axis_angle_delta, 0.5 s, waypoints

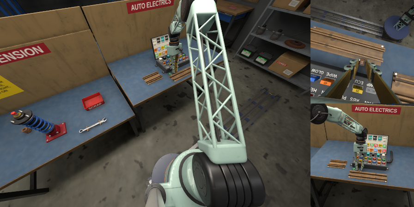R 942 -85 891, -24 -12 -96, -57 82 4, 30. Base. Camera 52 204 1585, 57 -5 -82, -9 -100 0

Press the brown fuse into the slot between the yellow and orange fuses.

position: -0.2 -0.1 -0.9; rotation: -0.99 0.08 -0.11 0.9
